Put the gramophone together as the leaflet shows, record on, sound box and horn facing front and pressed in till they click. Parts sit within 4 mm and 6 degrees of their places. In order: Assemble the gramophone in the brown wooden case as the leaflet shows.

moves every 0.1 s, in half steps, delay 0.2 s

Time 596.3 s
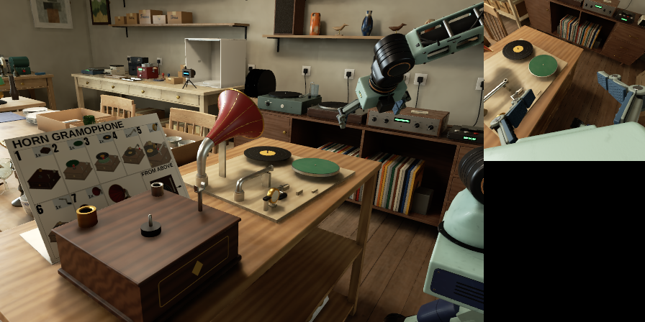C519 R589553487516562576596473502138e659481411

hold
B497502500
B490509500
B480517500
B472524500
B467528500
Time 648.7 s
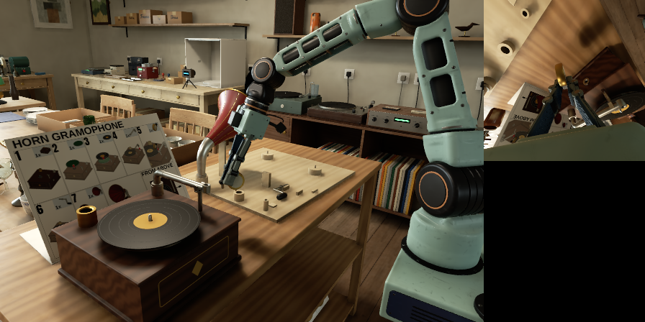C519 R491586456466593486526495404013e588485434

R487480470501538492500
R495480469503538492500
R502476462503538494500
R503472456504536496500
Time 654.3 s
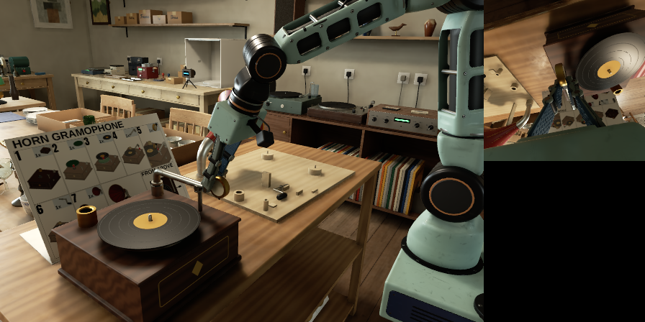C519 R486574420466591524442500418014e593478405

hold
R500502500500500500500
hold
Re499500510
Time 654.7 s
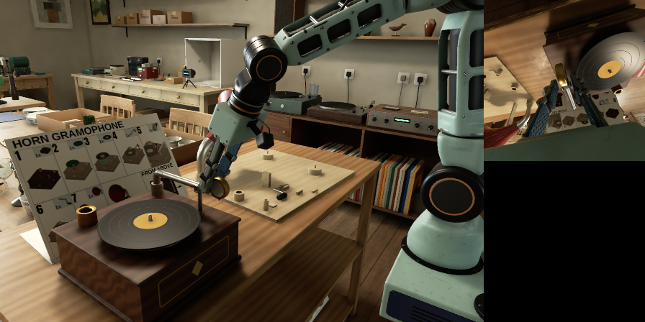C519 R486574420466591525442500419033e593478405

hold
Re499500514
hold
R500502502e498502520
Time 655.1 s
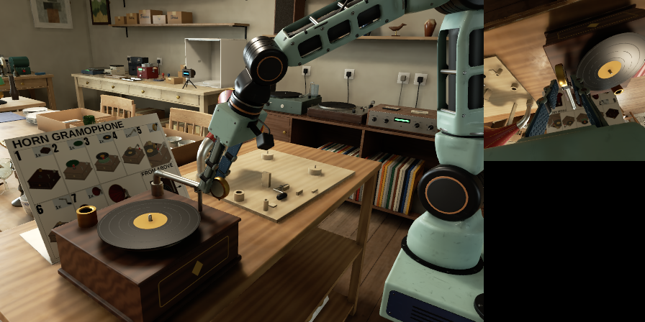C519 R486574421466591525442500419033e593478407

Re497504526
Re499504526
R500500500e497504528
Re496504536
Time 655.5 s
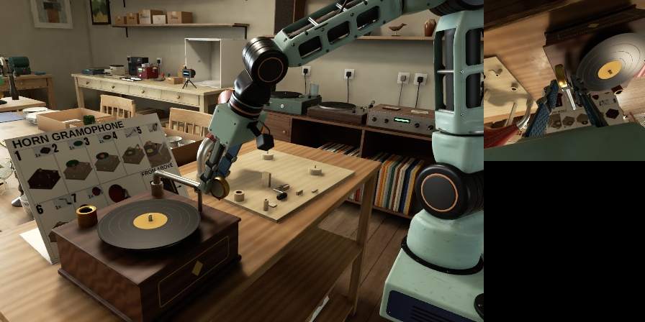C519 R486574420465591525442500419033e592479412

Re495508544
Re495510546
R507482495e508504521
R515460488e525494491
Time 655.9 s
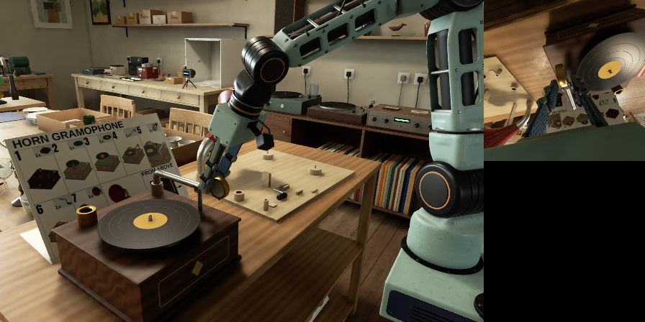C519 R486574421465590525442500419033e592480421

R522444482e534492485
R524440484500500498500
R527446511499502494500
R528454541499504490500
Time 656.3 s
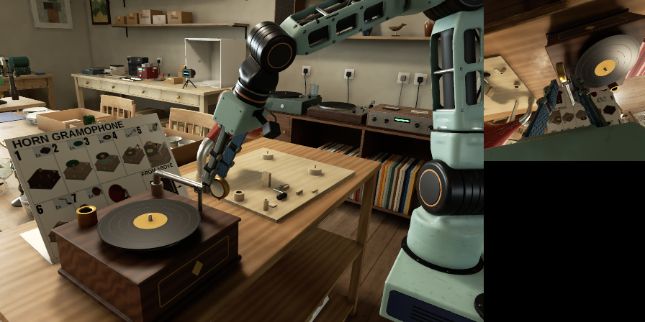C519 R490564418465590525442500419033e598479421

R524478573498506484500
R522504593498506482500
R524528599496506481500
R530542596494506483500
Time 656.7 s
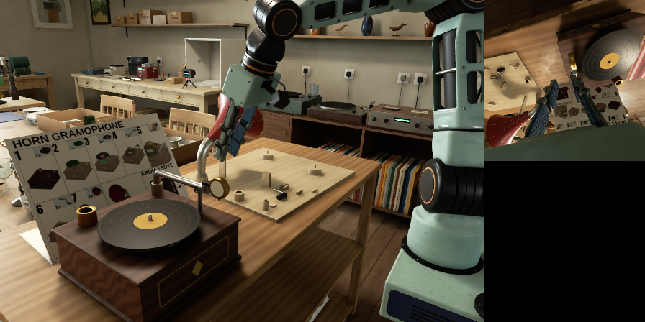C519 R495557429474593524439504421033e600481428

R535550590494506485500
R541554587496508485500e499522552
R545556583493508487500
R546558581491506489493
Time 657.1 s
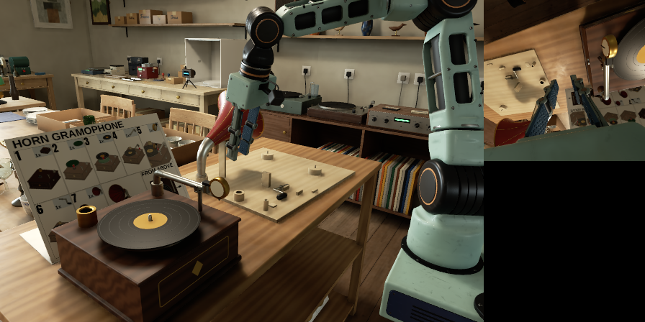C519 R502566450486597521437507423033e599485439

R548556579491506491500
R550556580491506491500e515528550
R550554580491506493500e517532552
R548554579491506493500e519536550
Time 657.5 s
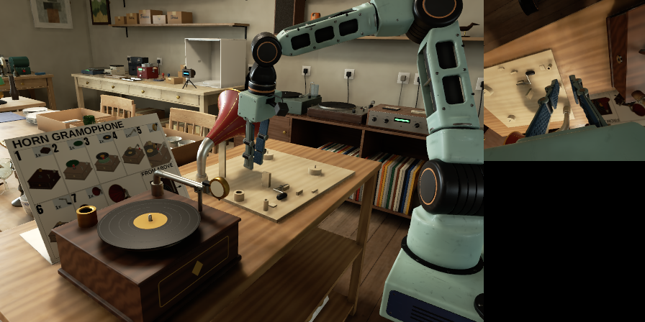C519 R512579468496599514434507426026e602491450

R546554581490508495500e517538552
R544552583490508497500e517540550
R540548579492506497500e515542546
R537546572492504497500
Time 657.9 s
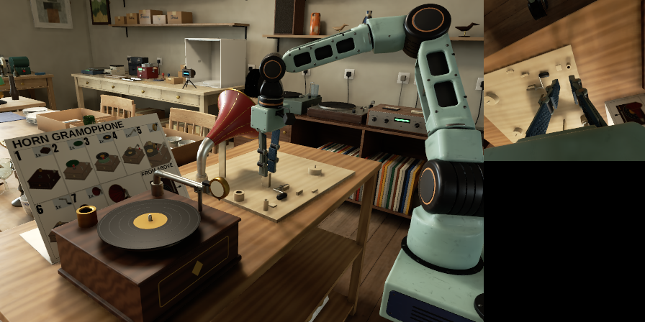C519 R522591486500600506430504429026e605500462

R528538561494504499500
R523530551496504500500
R518522538496504500500
R511516527
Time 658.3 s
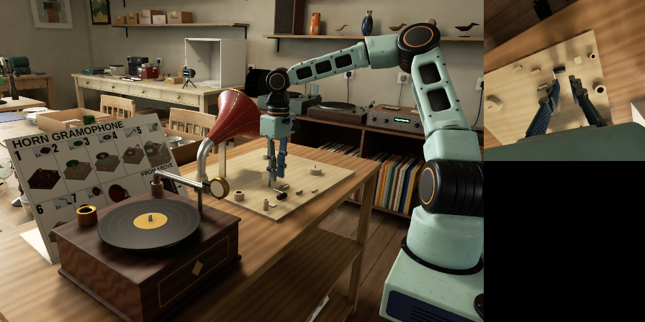C519 R530601501502600499428501431026e608508470

R506508517
hold
R500500500
hold
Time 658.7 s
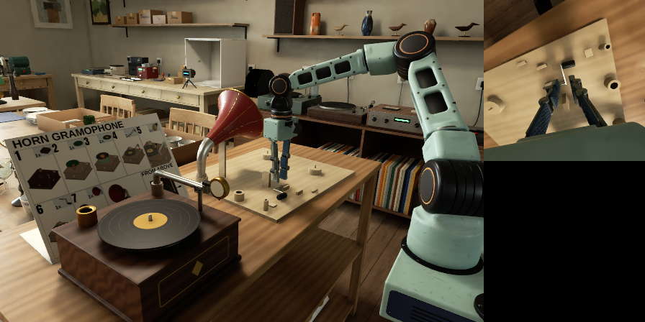C519 R532604506502600497427500432026e608510472

R500502500500500500490
R500516498e501510508
R500536498500502500500e503514512
R502542498e501512510
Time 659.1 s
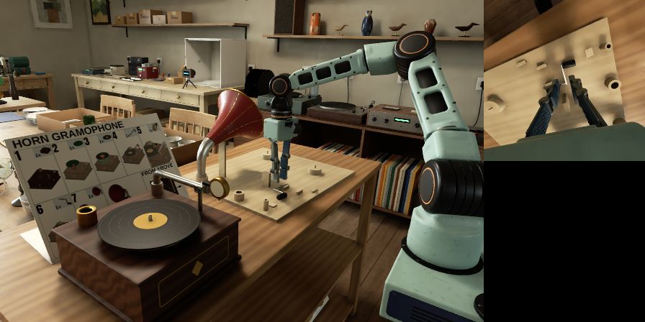C519 R532604506502600498427500432021e608511472

R500536500502500502500e501510508
R500528500e501510506
R502522500e499508506
R500514498e500504504
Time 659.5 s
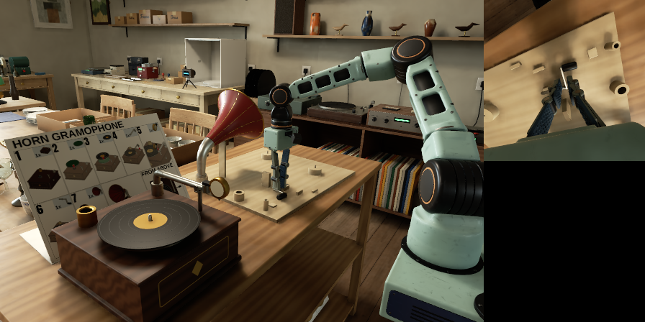C519 R532613506501600498426500433016e608514474

hold
R500500500
R500500500500500500484
R500500500
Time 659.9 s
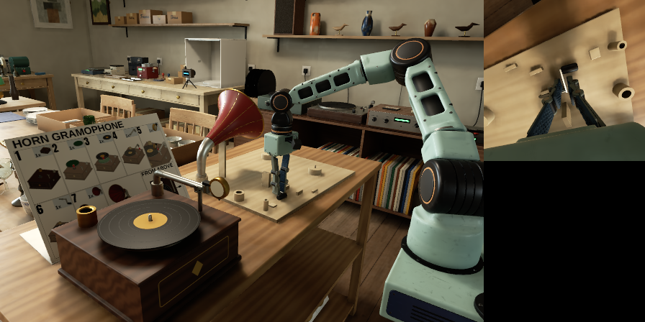C519 R532615506501600499426500433016e608514475

hold
hold
hold
hold
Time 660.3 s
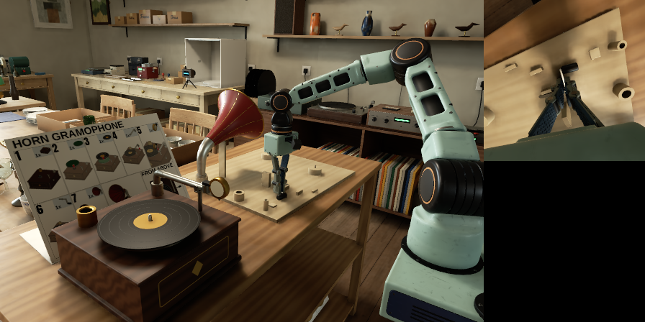C519 R532615506501600499426500433004e608514475

R500498500
R500484500
R500466500
R500454500
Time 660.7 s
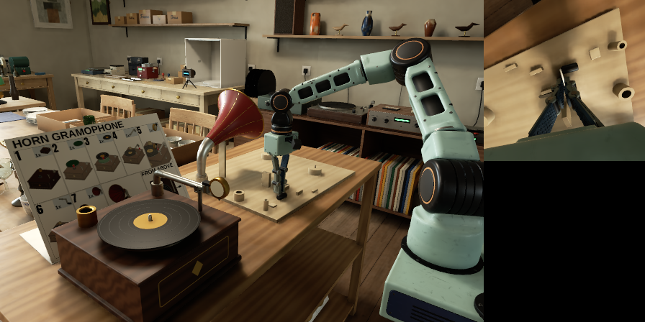C519 R532614506501600498426500433004e608514474

R500452500
R500462500e503492492
R502474500
R502486502
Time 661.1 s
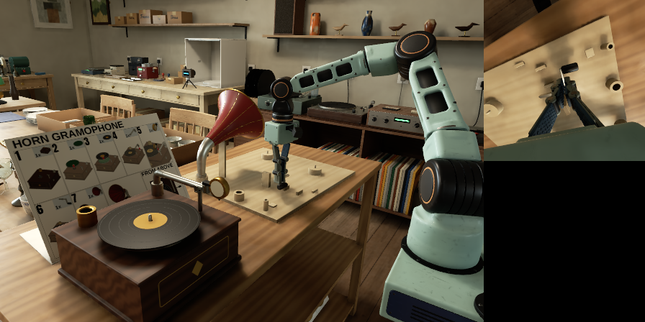C519 R532604506501600499426500433004e609510472

hold
R498500500
hold
hold
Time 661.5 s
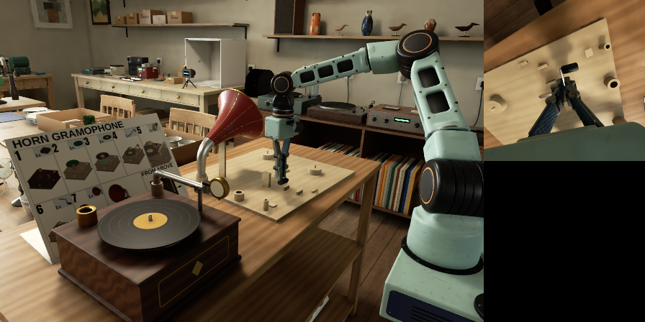C519 R532602506501600498426500433004e609510471

R502508498500492500500
R502518498500480500500
R504524496500470500500
R505526494500466500500
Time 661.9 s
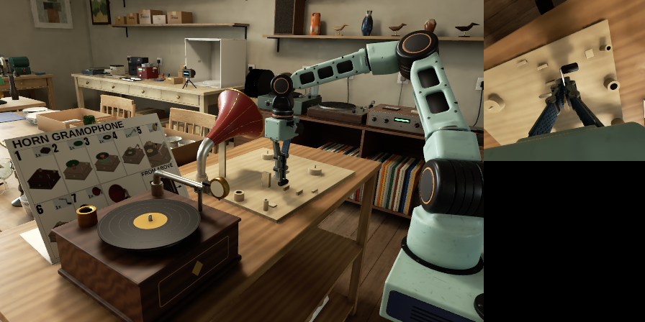C519 R532604506501600499429500429004e609510471

R503524494500464500500
R502518496500464500500e510520515
R503512494498464500500
R503508494498464500500
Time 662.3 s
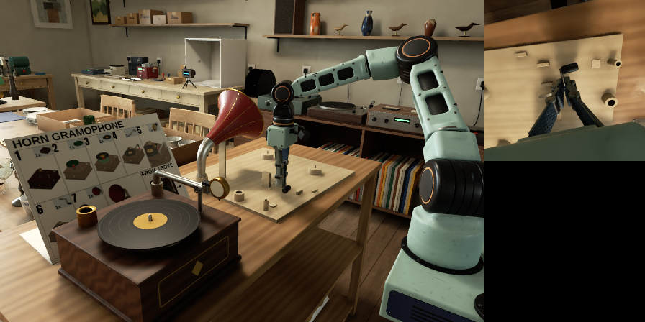C519 R533609505501600499453500412004e611514475

R501500494500464500500
R501496492500466500500
R499492492500466500500
R495490491500464500500e508508505
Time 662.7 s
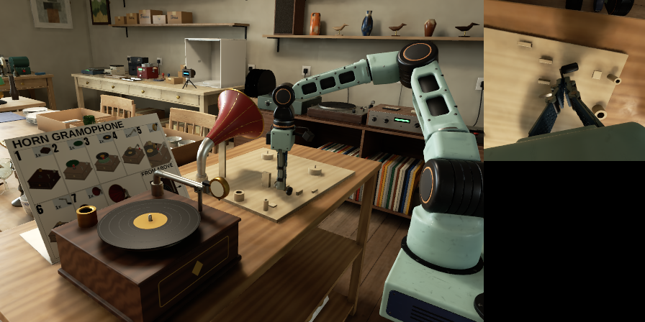C519 R534610503502600499479499402004e613516476

R495488491500464500500
R495488493500464502500
R495488493500466502500
R492492495500464500500
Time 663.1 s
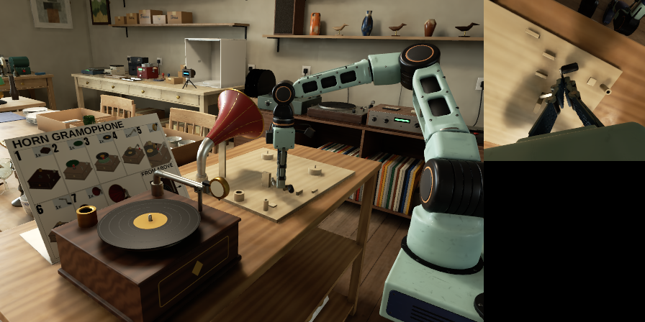C519 R532607502501600500507500400004e614517476

R492498497500464500500
R492502497500464500500e501518510
R496508498500464500500e503520512
R496514500500466500500e503518510
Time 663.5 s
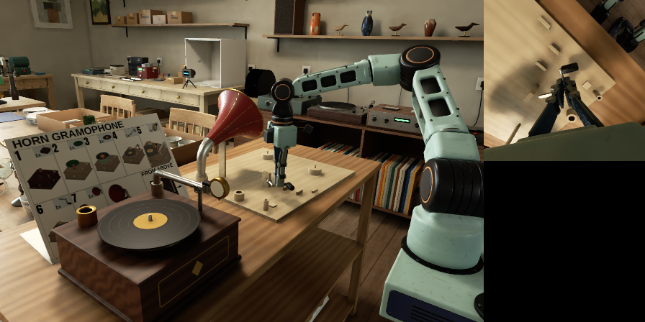C519 R531607501501600500534500406004e614519478

R494516501502470500500e501516510
R496514502502474500500
R496514502500476502500
R498512502500482502500
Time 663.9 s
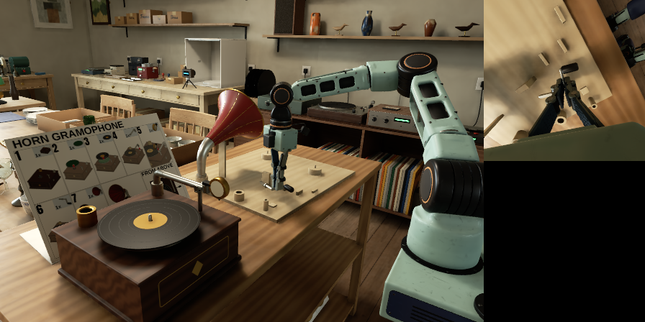C519 R530610501501600501555500417004e614523480

R500512502502490500500
R500514500
R500510498
R500504498
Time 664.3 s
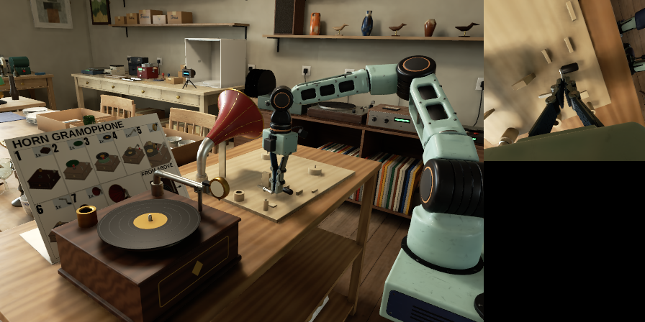C519 R530613501500600501563501422004e614525481

hold
hold
R500506500
R500510500498500500512
R500508500
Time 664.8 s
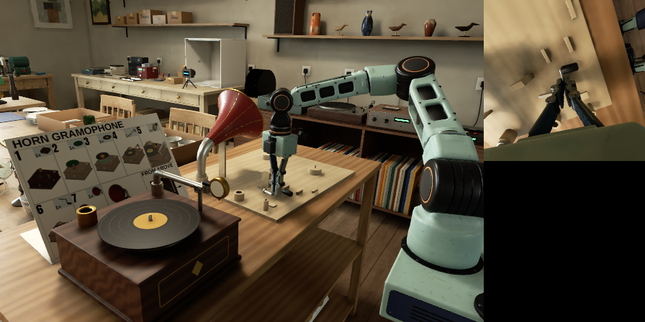C519 R530614501500600501562501422004e614525481

hold
hold
R500498500502500500500
R498486500505500494500
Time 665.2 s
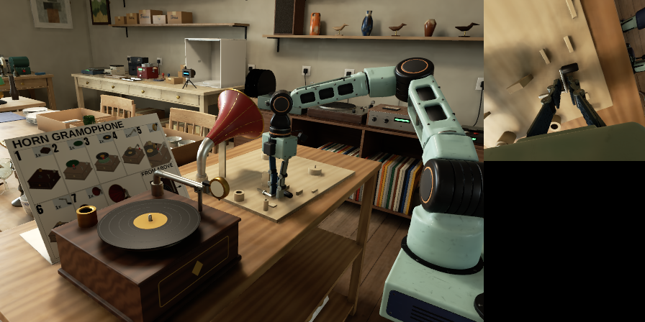C519 R530615501500600500563500422018e614526482

R498474498509500489500
R494480495514500481500
R494490495519500476500e437478489
R494496497521500472500e429484488
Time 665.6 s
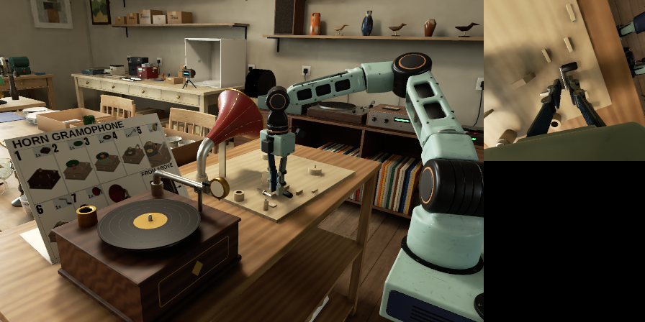C519 R529611500508599507563501422018e608521479

R494496495523500472500
R494498495523500472500
R494500495523500472500
R494502495523500470500
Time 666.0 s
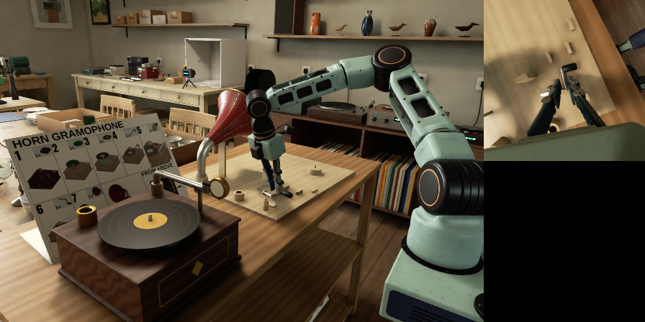C519 R528611499528593524563501422018e592518476

R494500495521500472500e423516488
R494500497521500472500
R494504497523498472504
R494504495523498472500e422518474
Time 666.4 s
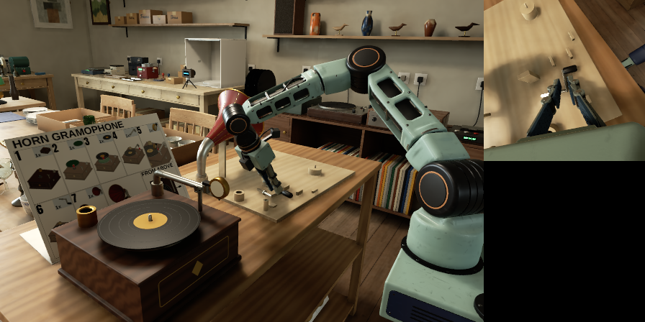C519 R527611499547580538563500422018e575520473

R496502496523500472500e421516466
R496504496521500474500e424516462
R494504495519500476500e432516461
R496502498516500480500e444512462
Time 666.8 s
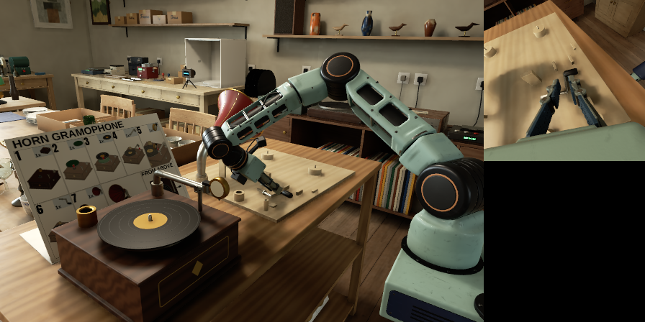C519 R526612498560563549563500422022e563523468

R498500498512500485500e455510467
R498500498509500489500
R498502498507498493500e476506481
R500502500
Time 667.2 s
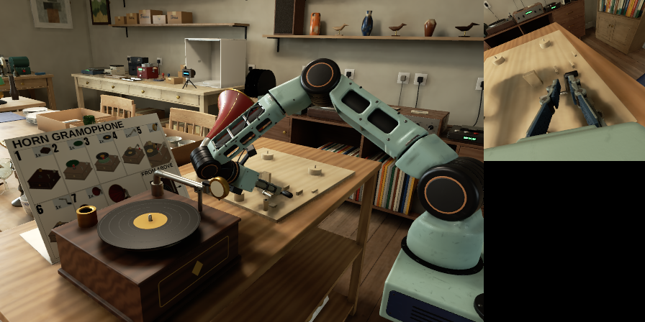C519 R525612497569547556563500422022e548527459

R500498500500500498500
hold
R500502500500500500500
hold
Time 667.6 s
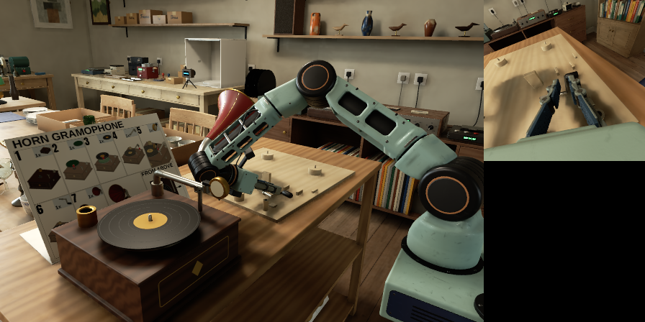C519 R525612497570544557563500423022e547527458

hold
R506504505
R511510507502500498493e495500493
R513512509502502496500e489500489
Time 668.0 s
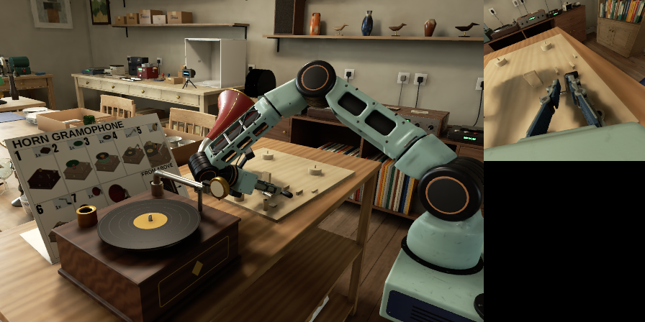C519 R526613497569544557564500423022e547527458

R509512509502502498500e489502491
R509510509502500498500e493502493
R509508507502500498500e495500493
R506504505
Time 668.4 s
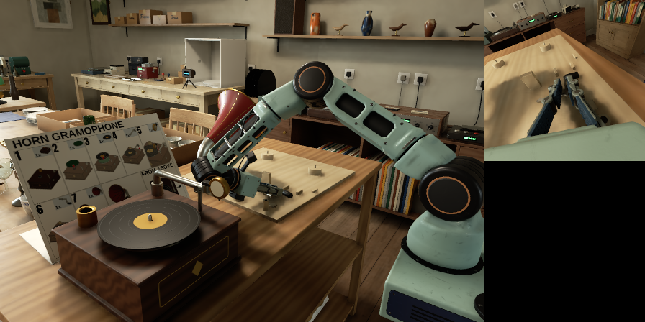C519 R528615500571541557563500422015e545528456

hold
hold
R500500498500500500485
hold
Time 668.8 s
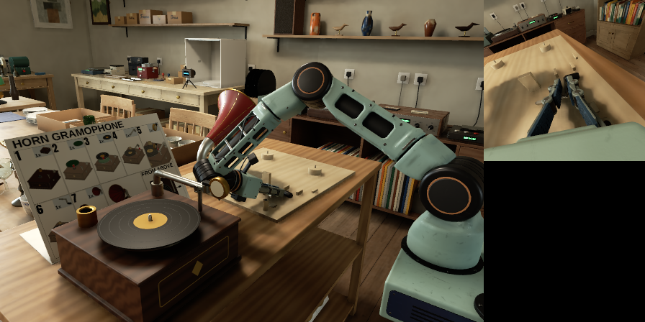C519 R529616500571541557563500422015e544527455

hold
hold
hold
hold
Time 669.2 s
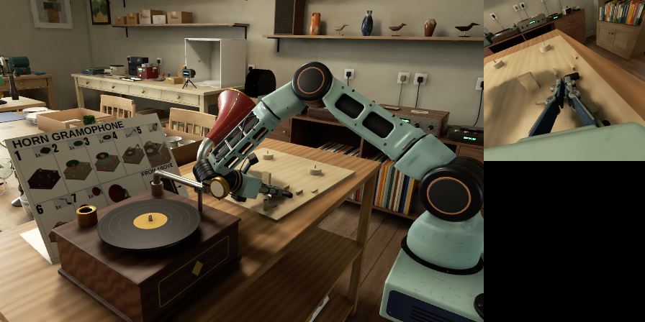C519 R529616500571541557563500422004e544527455

R500498500
R500482500
R500464500
R500454500
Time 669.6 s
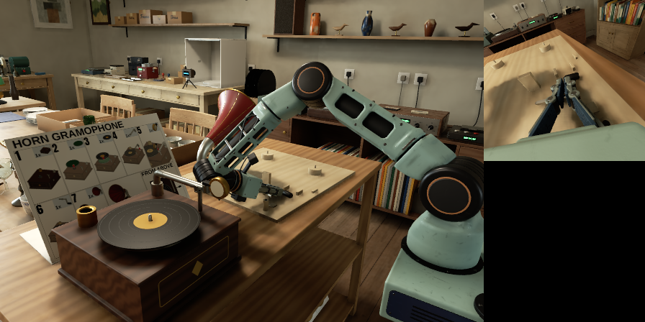C519 R529615500571541557563500422004e545526455

R500454500e508468483
R500464500e502474478
R500474500e500482482
R500486502
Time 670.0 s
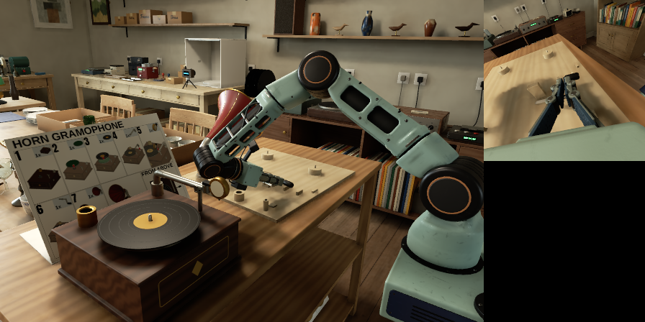C519 R529605500571541557563500422004e547520452

hold
hold
hold
R505474490492492495500
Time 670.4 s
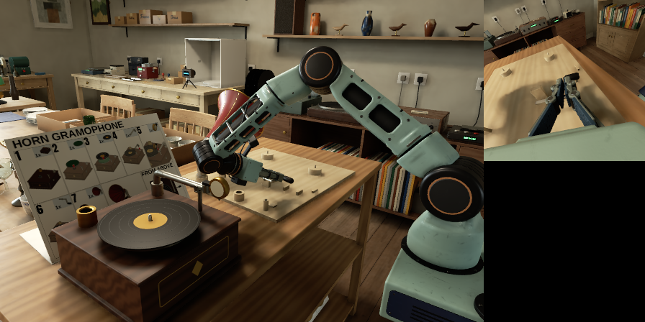C519 R529604500571541557563500422004e547519450

R510446483483484490500
R514430477479480488500
R514428477475478485500
R512430477473476487500
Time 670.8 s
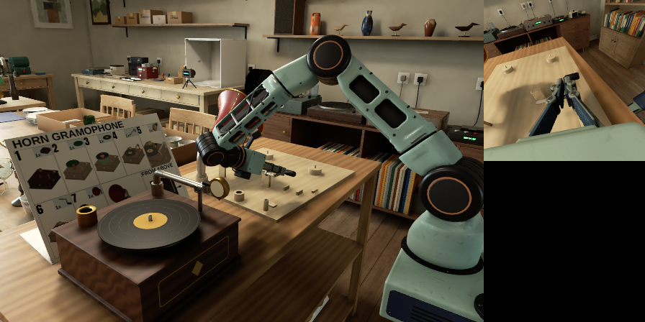C519 R531594497567543561570489430004e553509447

R510436479473476489500
R508448483473478489500
R504458482471478489500
R502466484471478493500
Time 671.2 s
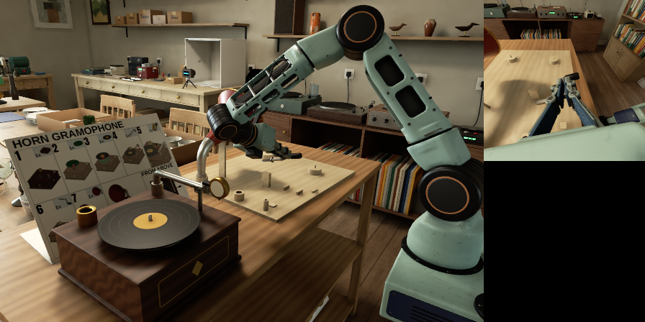C519 R533580493559550563580469449004e565496440

R501472486470480495500
R499480488468480495500e541478490
R495486489468478497500
R495490489470478497500
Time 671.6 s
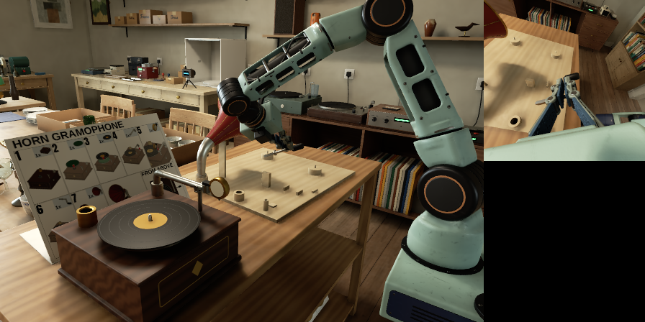C519 R533574489552562559585455472004e575490436

R493494487470480497500
R492498485468480499500
R490502483468480499500
R490504481468480499500
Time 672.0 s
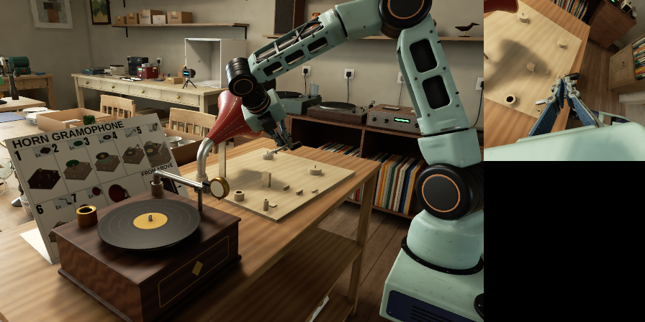C519 R532572486544574551587450497004e581487434

R486506480468480499500
R486508476466480500500
R487510472466480500500
R485512470466480500500
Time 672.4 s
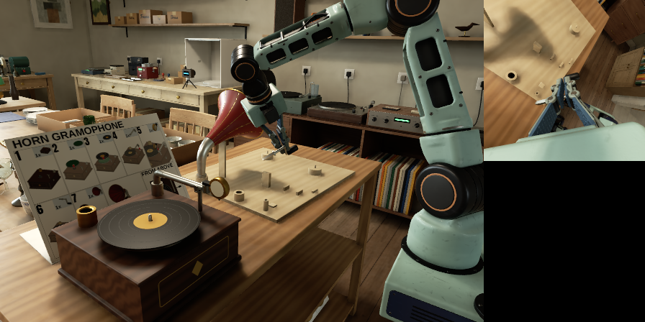C519 R529574482538585537584452523004e584486435

R483514466468482499500
R480514462468482499500
R482514460466482498500
R481514456466482500500e496518536
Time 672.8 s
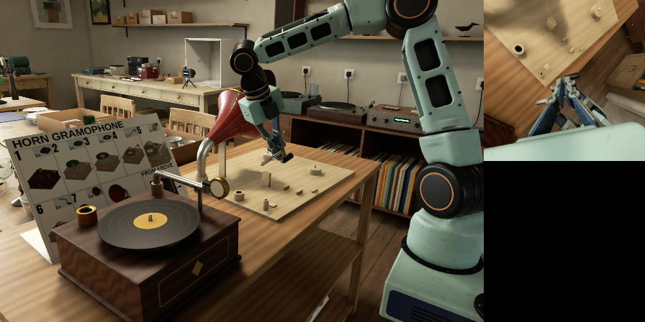C519 R526576474535592520579460547004e584488439

R481514454466484500500
R481514450466484500500
R479516448466482500500
R476518445466484500500
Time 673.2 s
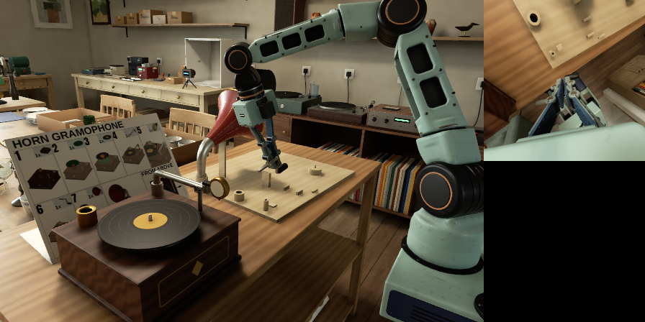C519 R522579464533594500571475566004e582492446

R467526446466484500500
R452544461470486501500
R436558477476490501500
R430566493484494500500
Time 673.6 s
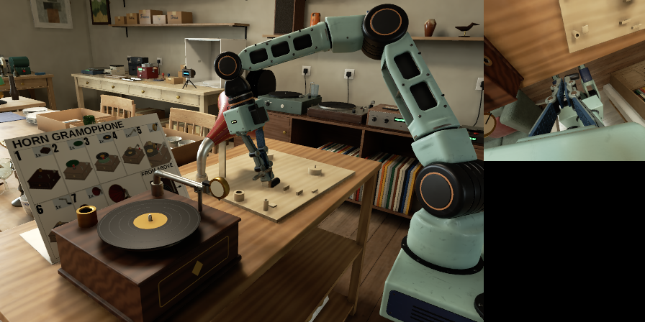C519 R514586453535592481562493578004e575501455

R431566503492496501500
R432562511
R438558516500498502500
R448550515
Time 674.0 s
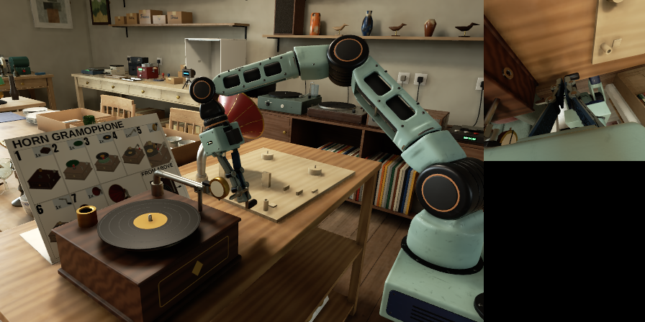C519 R499600452536590474559499581004e559517461

R458542514
R470528513
R479518508
R490508503
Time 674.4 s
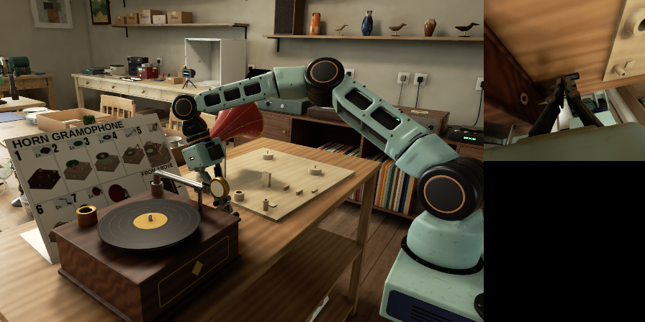C519 R490609455536589474559500581004e550528461

hold
hold
R500500502
hold
